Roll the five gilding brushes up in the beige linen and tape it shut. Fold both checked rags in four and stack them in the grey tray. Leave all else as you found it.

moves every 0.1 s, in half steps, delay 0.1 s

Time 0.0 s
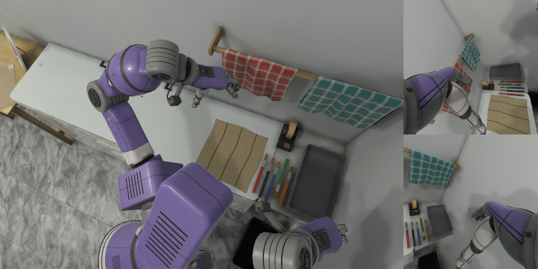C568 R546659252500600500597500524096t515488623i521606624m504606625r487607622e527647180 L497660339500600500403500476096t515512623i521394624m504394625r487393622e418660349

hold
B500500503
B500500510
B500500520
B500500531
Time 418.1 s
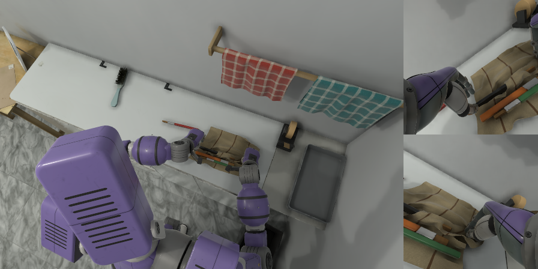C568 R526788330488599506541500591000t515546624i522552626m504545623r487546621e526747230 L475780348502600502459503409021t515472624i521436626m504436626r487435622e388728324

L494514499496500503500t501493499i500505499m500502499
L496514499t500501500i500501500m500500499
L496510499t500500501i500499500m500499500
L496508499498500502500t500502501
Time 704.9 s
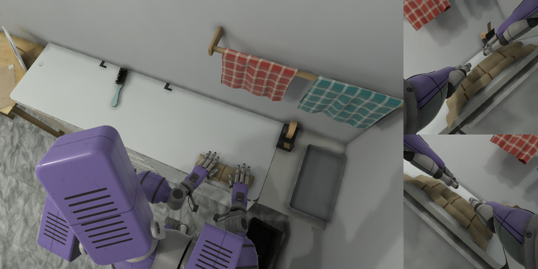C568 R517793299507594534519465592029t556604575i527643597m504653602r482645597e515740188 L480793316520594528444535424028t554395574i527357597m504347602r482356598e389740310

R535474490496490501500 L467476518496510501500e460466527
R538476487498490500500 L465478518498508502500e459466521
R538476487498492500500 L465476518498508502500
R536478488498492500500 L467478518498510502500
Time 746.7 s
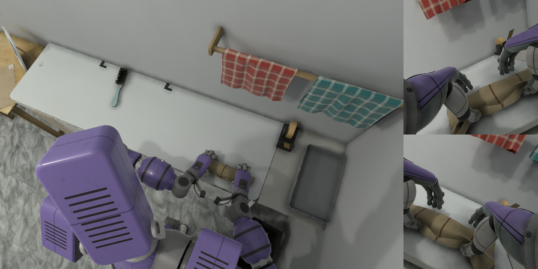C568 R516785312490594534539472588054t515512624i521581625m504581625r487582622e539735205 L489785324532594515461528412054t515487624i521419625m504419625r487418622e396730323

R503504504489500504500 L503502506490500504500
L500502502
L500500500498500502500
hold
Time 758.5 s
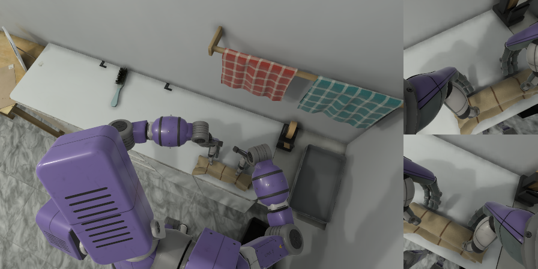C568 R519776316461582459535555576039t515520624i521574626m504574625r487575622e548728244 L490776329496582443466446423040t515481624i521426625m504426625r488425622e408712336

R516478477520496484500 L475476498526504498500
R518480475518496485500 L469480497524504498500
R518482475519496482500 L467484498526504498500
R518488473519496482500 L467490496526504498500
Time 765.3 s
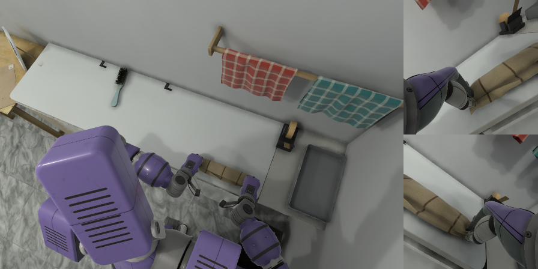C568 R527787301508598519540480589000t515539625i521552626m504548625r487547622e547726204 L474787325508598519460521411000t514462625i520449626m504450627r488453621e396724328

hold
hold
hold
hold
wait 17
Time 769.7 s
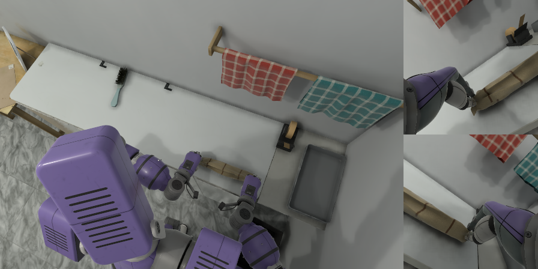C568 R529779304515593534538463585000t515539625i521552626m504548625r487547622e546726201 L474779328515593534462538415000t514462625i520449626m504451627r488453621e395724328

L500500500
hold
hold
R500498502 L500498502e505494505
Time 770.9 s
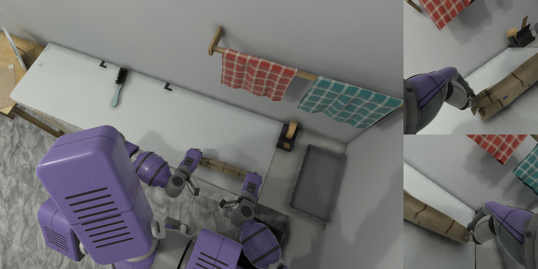C568 R530776306515593534538463585000t515539625i521552626m504548625r487547622e547726202 L476775331514593534462537415000t514462625i520449626m504451627r488453621e395722330

R506496511 L506496511496500501500
R504496510498500500500 L504498510
R503498508498500500500 L503498508498500500500
hold
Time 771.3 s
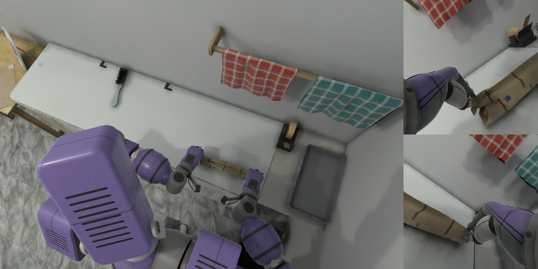C568 R531775309514594532538465586000t515539625i521552626m504548625r487547622e548726205 L477775333514594532462534414000t514462625i520449626m504451627r488453621e395720331

hold
hold
hold
R500500500498500500500 L498502498498500502500
L497506494
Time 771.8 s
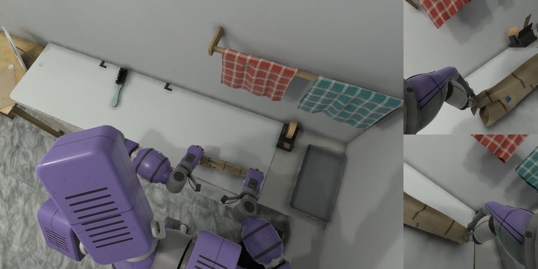C568 R531775309514594532538465586000t515539625i521552626m504548625r487547622e548726205 L477775333514594531462534414000t514462625i520449626m504451627r488453621e395720331

R498502498496500503500 L499508492496500503500
R497504496 L498510490492500503500
R500504498496500503500 L498510490492500503500
R500506498496500503500 L498510490492500503500
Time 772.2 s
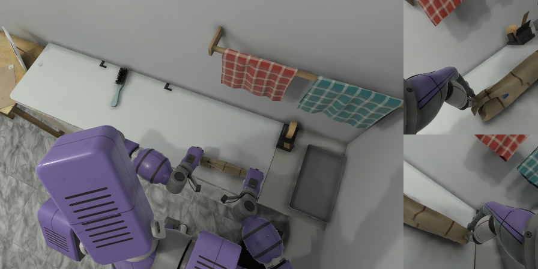C568 R531775308513595530539468586000t515539625i521552626m504548625r487547622e548726206 L476777331511596527461530413000t514462625i520449626m504451627r488453621e395721330

R500506498496500503500 L498512490492500501500e504498501
R498504498496500501500 L498512490494500501500
R498504498496500501500 L499512492494500503500
R498504498 L497514492492500503500
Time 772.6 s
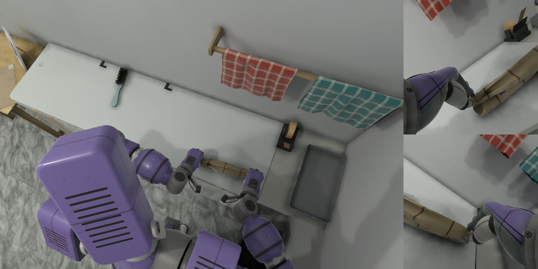C568 R531776308512596527539471587000t515539625i521552626m504548625r487547622e549726206 L476779329510597523461525412000t514462625i520449626m504451627r488453621e396721331

R500504500498500500500 L497510494494500503500
L499506496
R500502500498500502500
L500502498
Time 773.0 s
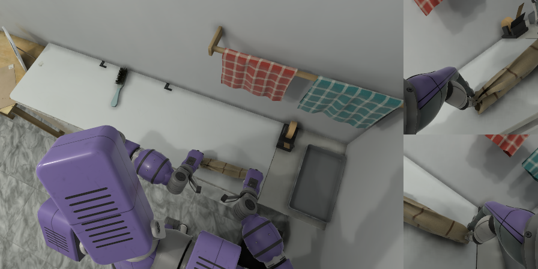C568 R530777308511596525539472588000t515539625i521552626m504548625r487547622e548726207 L475781328508598520460521411000t514462625i520449626m504451627r488453621e396722330

R502500500500500500500
hold
hold
hold
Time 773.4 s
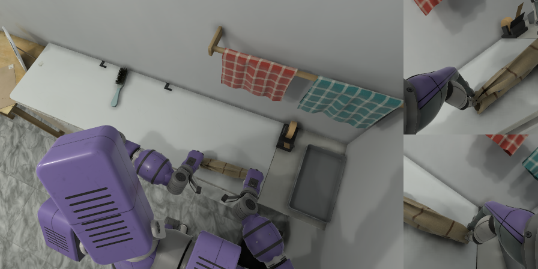C568 R531777308511596525539473588000t515539625i521552626m504548625r487547622e549726207 L475781327508598520460521411000t514462625i520449626m504451627r488453621e396722330

L500500498498500500500t503483494i500511496m500506497r500499500
L499500496t502494497i501501499m500497499r499491501
L499500496498500500500t501509499i501486501m500484500r500484501
L499500496t501516499i499485499m501482499r500482500
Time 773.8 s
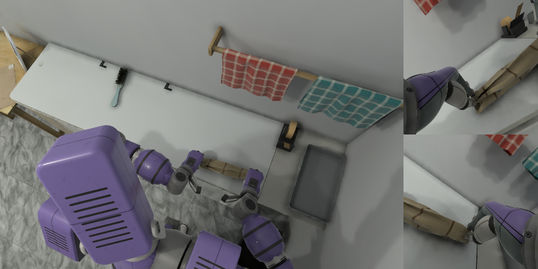C568 R531777308511596525539473588000t515539625i521552626m504548625r487547622e549726207 L475781327508598519460520411000t514461625i521448626m503449626r487448622e396722330

L497500496498500500500t501518500i499481499
L497498496t500510500i500489499m500491499r500490499
L499498496498500502500m500495500
L499500496r500496500
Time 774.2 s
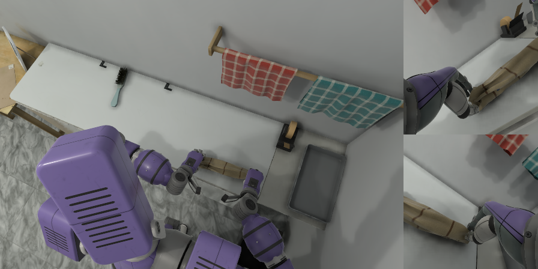C568 R531777308511596525539473588000t515539625i521552626m504548625r487547622e549726207 L475781326508598517460519410033t515478624i521429625m504431625r487431621e396722330

L499500496498500500500
L499500496
L499500496498500500500
L499500494
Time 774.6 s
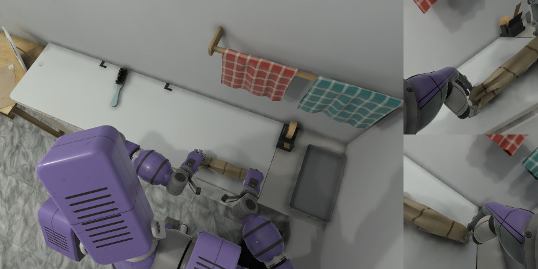C568 R531777308511596525539473588000t515539625i521552626m504548625r487547622e549726207 L475781325507598516460518410034t515478624i521428625m504429625r487429621e396722330

hold
hold
hold
hold
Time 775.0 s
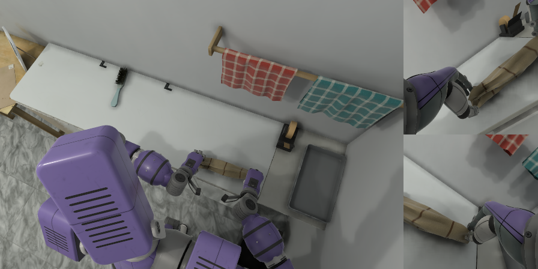C568 R531777308511596525539473588000t515539625i521552626m504548625r487547622e549726207 L474781324507599516460517410034t515478624i521428625m504429625r487429621e396722330

hold
hold
hold
hold
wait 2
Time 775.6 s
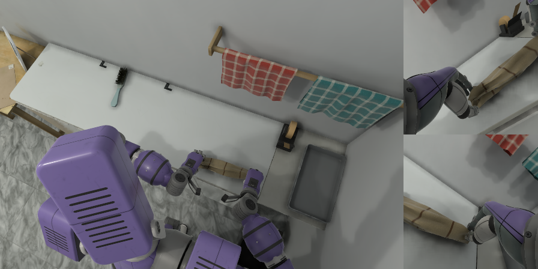C568 R531777308511596525539473588000t515539625i521552626m504548625r487547622e549726207 L475781324507599516460517410034t515478624i521428625m504429625r487429621e396722330

L498502500
L498506500
L500512500498500500500
L500514500
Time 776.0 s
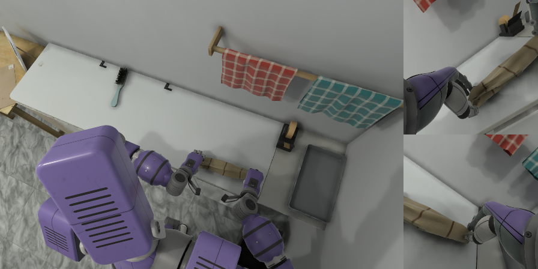C568 R531777308511596525539473588000t515539625i521552626m504548625r487547622e549726207 L474783324507599515460517410034t515478624i521428625m504429625r487429621e396723329

L500516500498500500500
L498516498
L500512498
L500508500
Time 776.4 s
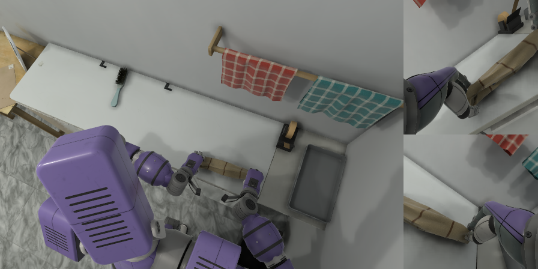C568 R531777308511596525539473588000t515539625i521552626m504548625r487547622e549726207 L474785324507599514460516410034t515478624i521428625m504429625r487429621e395724329

L500504500
hold
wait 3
L500502500
hold
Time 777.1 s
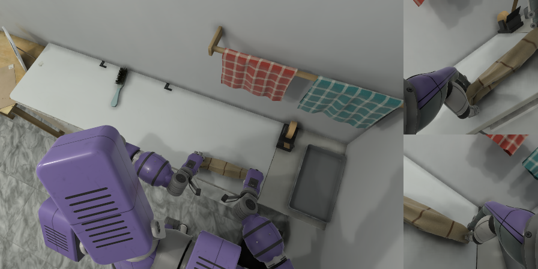C568 R531777308511596525539473588000t515539625i521552626m504548625r487547622e549726207 L474786324507599514460516410034t515478624i521428625m504429625r487429621e395724328

L500504500
hold
L500504500
hold
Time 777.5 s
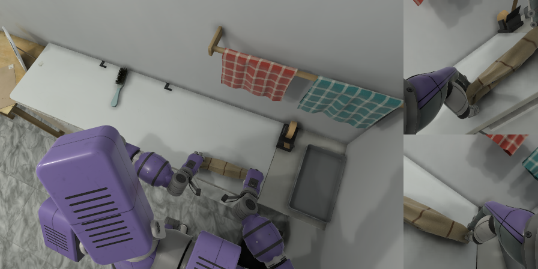C568 R531777308511596525539473588000t515539625i521552626m504548625r487547622e549726207 L474787324507599514460516410034t514478624i521428625m504429625r487429621e395724328

hold
R500500500 Lt501500501
Lt501498501i500502500m500503500r500503500
L500504502502500500500t501496500i500504500m500505500r500505500
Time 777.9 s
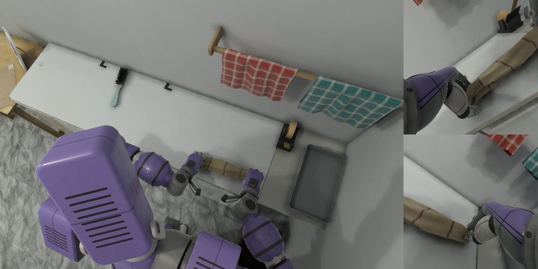C568 R530777308511596525539473588000t515539625i521552626m504548625r487547622e549726206 L474787324507599514460516410033t514477624i521429625m504429625r487429621e395724328

L501504504504500499500t501495500m500505500
L501504506506500497500t500494500i500504500m500505500r500505500
L503502506508500497500t500496500i500504500m500505500r500505500
Lt500496500i500504500m500505500r500505500
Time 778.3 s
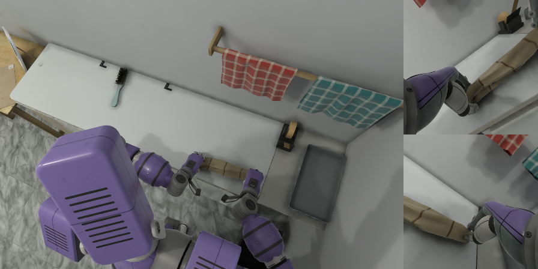C568 R530777308511596525539473588000t515539625i521552626m504548625r487547622e549726206 L474787325508598517460519410023t515472624i521433625m504435625r487435621e395725328

L501504504506500497500t500496500i500504500m500505500r500505500
L501502506508500497500t500496500i500504500m500505500r500505500
L501502504506500499500t500496500i500504500m500505500r500505500
L503504504506500497500t500496500i500504500m500505500r500505500
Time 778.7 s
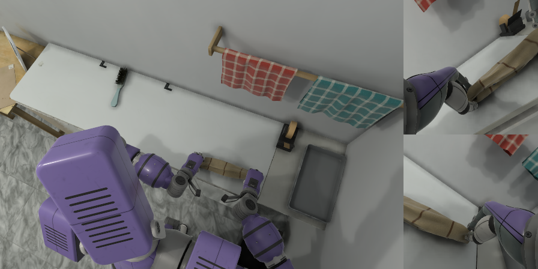C568 R530777308511596525539473588000t515539625i521552626m504548625r487547622e549726206 L475787326510597521460523411013t515468624i521438625m504442626r487441622e395725327

L501502504506500497500t500496500i500504500m500505500r500505500
L501502504506500497500t500496500i500504500m500505500r500505500
L501502506506500497500t500496500i500504500m500506500r500505500
L502502502506500499500t500496500i500505500m500506500r500505500
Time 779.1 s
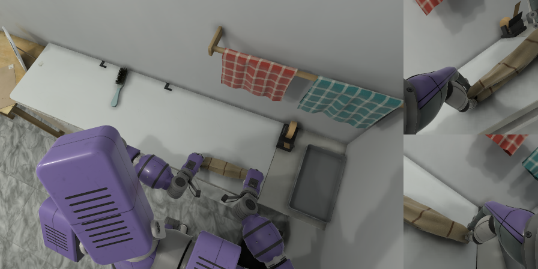C568 R530777308511596525539473588000t515539625i521552626m504548625r487547622e549726206 L475787327512596525461528412001t515462624i521444625m504449626r487448622e395726327

L500502500506500499500t500496500i500505500r500505500
Lt500495500i500506500m500504499
Lt500498500i500506499
Lt500499499i500507498
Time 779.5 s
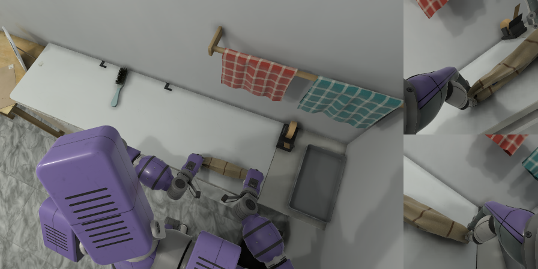C568 R530777308511596525539473588000t515539625i521552626m504548625r487547622e549726206 L475787327513595528461531413000t515461625i522446627m504450627r487453622e396727326

Lt500491498i499506498m500505498
Lt501486495i498508497m501505497
L500504500t501481494i498510496m501506497
hold
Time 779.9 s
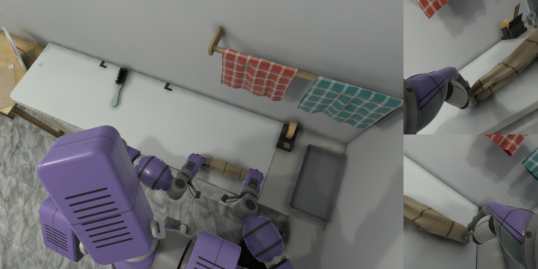C568 R530777308511596525539473588000t515539625i521552626m504548625r487547622e549726206 L475787327513595528461531413000t515460625i521447626m504452626r487453622e396727326

hold
hold
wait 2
L500500502
L500496502
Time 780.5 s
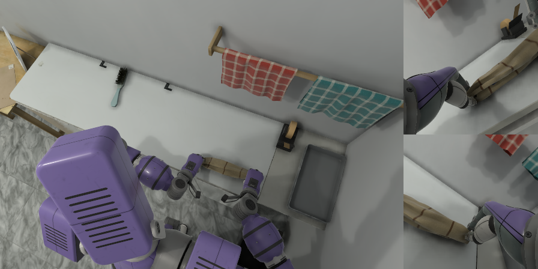C568 R530777308511596525539473588000t515539625i521552626m504548625r487547622e549726206 L475787327513595528461531413000t515460625i521447626m504452626r487453622e396727326

L501488504
R500498500 L501484504500498500500
L501482504
R500498502 L501482506
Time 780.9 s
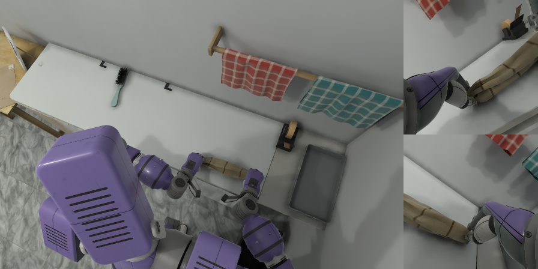C568 R530777308511596525539473588000t515539625i521552626m504548625r487547622e549726206 L476784328512595528462530413000t515460625i521447626m504452626r487453622e395726327

L501482506
R500500502 L503484506
R500498502 L503486506
R500498502 L503484508
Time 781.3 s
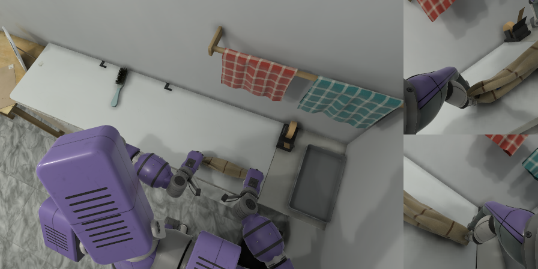C568 R531777308511596525539473588000t515539625i521552626m504548625r487547622e549726207 L476781329512595528462530413000t515460625i521447626m504452626r487453622e395724328

R503498504 L504484510e502486510
R503498506500500498500 L504486511
R503498506 L504490511496500501500
R503498506 L506490513
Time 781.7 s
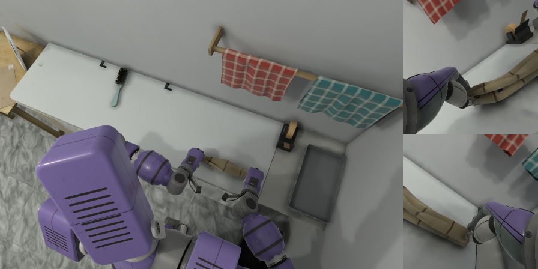C568 R531776309511596525539473588000t515539625i521552626m504548625r487547622e549726207 L477778331512595528462531413000t515460625i521447626m504452626r487453622e395722329

R503498506 L506492511496500501500
R503498506 L504498510
L501500506
R500500500
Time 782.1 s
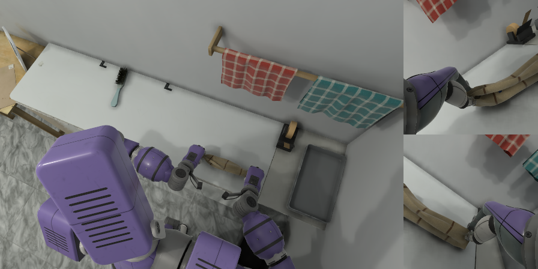C568 R532776310512596525539473588000t515539625i521552626m504548625r487547622e549726209 L478777333512596525461528412000t515460625i521447626m504452626r487453622e395721330

hold
hold
hold
R500498502496500503500 L500496502496500503500
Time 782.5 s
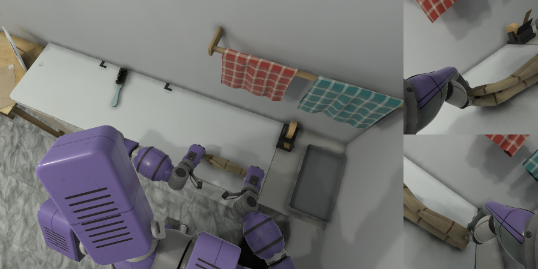C568 R532776310512596525539473588000t515539625i521552626m504548625r487547622e549726208 L478776334512596525461528412000t515460625i521447626m504452626r487453622e395721330

R503494504491500506500e515488516 L501492504491500506500
R505488505485500507500 L501488508485500507500
R505488507481500507500 L502486512481500509500
R504488510481500509500 L502488512479500510500
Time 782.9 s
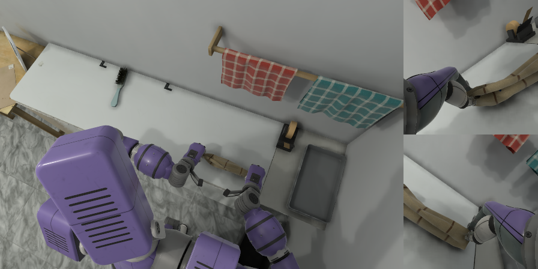C568 R532774311508598517540481590000t515539625i521552626m504548625r487547622e552724213 L478775334508598517460519410000t515460625i521447626m504452626r487453622e395718332

R504490511481500509500 L504490511479500510500
R506494511479500510500 L504492513479500510500e507476515
R506496513479500510500 L507494515479502510500
R509498515479500510500 L507498515479500510500
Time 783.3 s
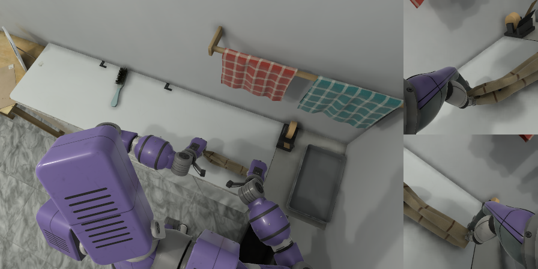C568 R533773312502600504541496591000t515539625i521553626m504548625r487547622e553723219 L478773336501600504460504409000t515460625i521447626m504452626r487453622e396714335

R507498515479498510500 L505498515479500510500
R507498515479498510500 L505498517479500510500
R509498517479500510500 L507498519481500507500
R509500517479500510500 L507502519481500507500
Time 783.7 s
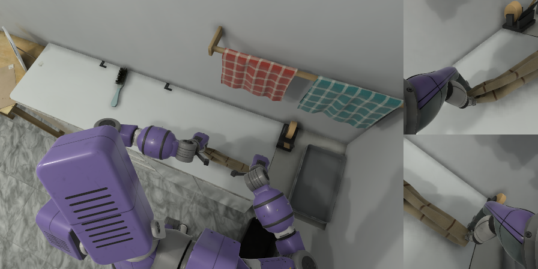C568 R534773315494599488540513591000t515539625i521553626m504548625r487547622e554724227 L479772339494599488460486409000t515459625i521447626m504452626r487453622e398711336

R507502517481500507500 L507502517479500510500
R507504517481500507500 L507502515479500510500
R507504517479500510500 L507504517481500507500
R507508517479500510500 L507508517479500510500
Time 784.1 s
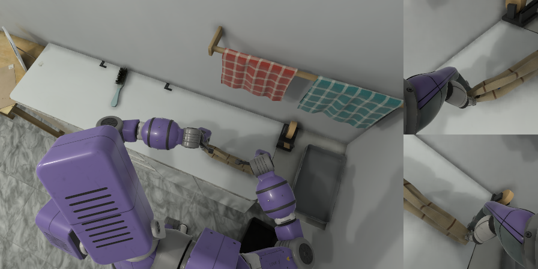C568 R536773318487595471538532587000t515539625i521553626m504548625r487547622e552724240 L481773343487595471461468414000t515459625i521447626m504453626r487453622e403709337

R507510515481500507500 L507510515481500509500e525492502
R506508513485500507500 L504510511485500507500
R504506510489500504500 L504506510489500504500
R501504504
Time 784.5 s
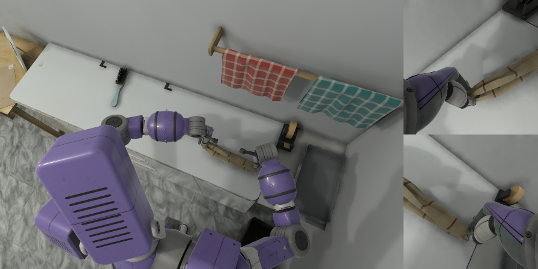C568 R537775321481589459536546581000t515540625i521553626m504548625r487547622e550724248 L482775345481589459464454419000t515459625i521446626m504453626r487453622e407708338

hold
L498500500
hold
hold
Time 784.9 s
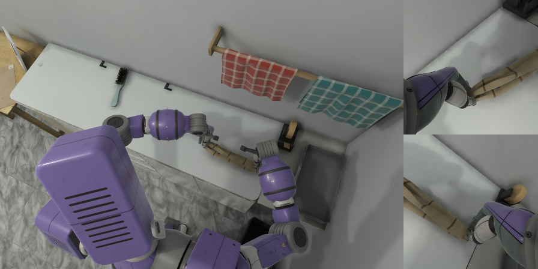C568 R537775321481588457536547581000t515540625i521553626m504548625r487547622e550724248 L482775345481588457464453419000t515459625i521446626m504453626r487453622e408708338

hold
hold
hold
hold
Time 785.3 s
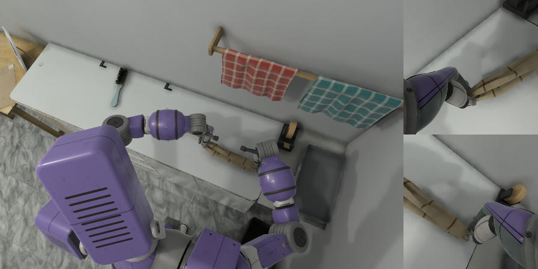C568 R537775321481588457536547581000t515540625i521553626m504548625r487547622e550724248 L482775345481588457464453419000t515459625i521446626m504453626r487453622e407708338

R502502502498500502500 L500504502496500503500
R502506502494500503500 L503506504494500503500
R501510504492500503500 L503510504492500503500
R501512506491502506500 L503512506490500504500
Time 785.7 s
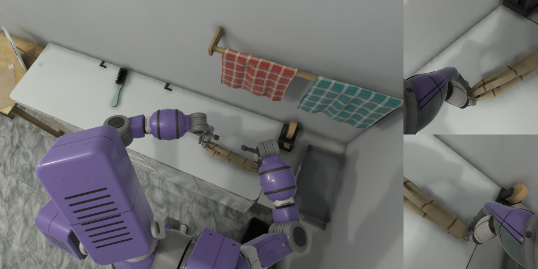C568 R537776321480587456535549580000t515540625i521553626m504548625r487547622e550724249 L482776346480587455465451420000t515459625i521446626m504453626r487453622e409708337

R503510508489500506500 L503512508489500506500
R504510510487500504500 L503512508489500506500
R504512510487500504500 L505512507489500504500
R504512510489500506500 L504512510489498506500
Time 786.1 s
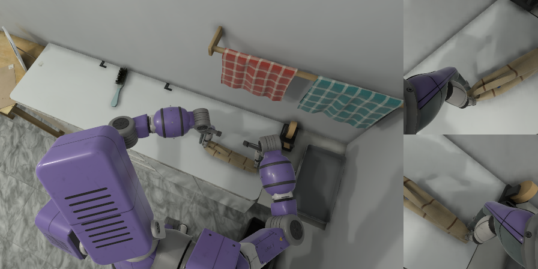C568 R538778323476582447533558574000t515540625i521553626m504548625r487547622e547724256 L483778347476582448467442425000t515459625i521447626m504453626r487453622e414709336

R504512510489500506500 L506512509489500506500
R504512510489500504500 L506512509487500506500
R504510511489500504500 L506512509489500504500
R504510511490500504500 L506510509490500504500
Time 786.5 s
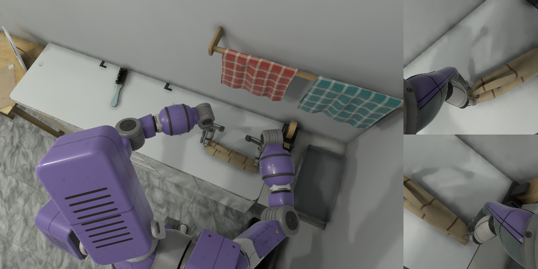C568 R538781325473575440531566569000t515540625i521553626m504548625r487547622e544723263 L484781349473575440470434431000t515459625i521447626m504453626r487453622e422710334

R503508508492500503500 L503508508492500503500
R503506504492500503500 L503504504492500503500
L502502502
hold
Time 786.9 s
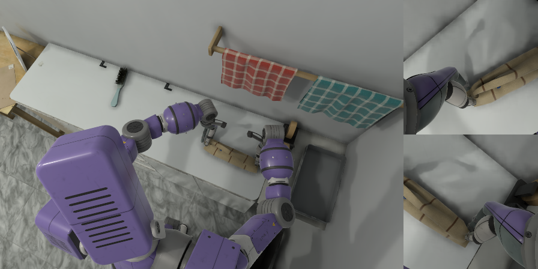C568 R539782326471571436529571564000t515540625i521553626m504548625r487547622e542722267 L484782350471571435471429436000t515459625i521446626m504453626r487453622e427710333

hold
hold
hold
R498498498502500500500t501514495i499489496m500498499r500502500 L498498498502500500500t502486494i499510496m500503497r500498500
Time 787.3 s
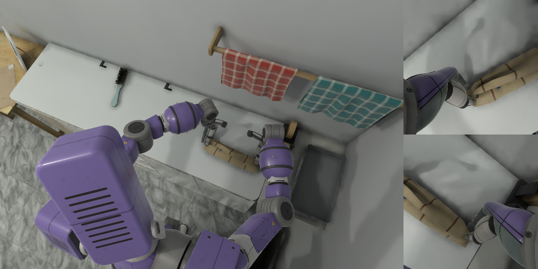C568 R539782326471571436529571565000t515540625i521553626m504548625r487547622e542722267 L485782350471571435471429435000t515459625i521446626m504453626r487453622e427710333

R497496496504500497500t501504498i500498499m500506500r500508500 L497496496504500499500t501497497i500501498m500495499r500492501
R497496494506500497500t500493499i500511500m500513500r499515500 L497496494506500497500t501508499i500489500m500487500r499485500
R499496494506500497500t500489500i499513500m500513500r500515500 L497496494506500497500t500513500i500486500m500484500r500482501
R497498494504500497500t500487500i499516499m500512500r501511500 L497498494504500497500t500514501i500489500m500486500r500489499
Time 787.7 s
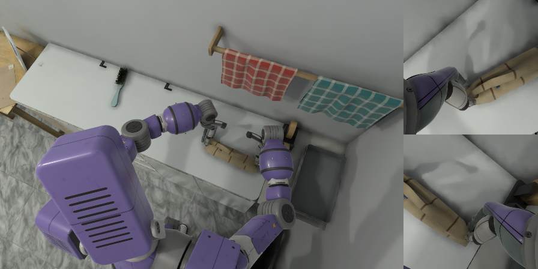C568 R538782325472573438530568566000t515539624i522555626m504554625r487554622e543723265 L484782349472573438470431433000t515460623i521444626m504447625r487445622e424710334

R497498496504500497500t500493500i500506499r501506500 L497496494504500497500t500507501i500496500m500493500
R499496496506500497500t500498500i500500499 L497496496506498499500t500502500i500500499
R497496494506498499500 L497496496506500499500
R497498496 L499498496
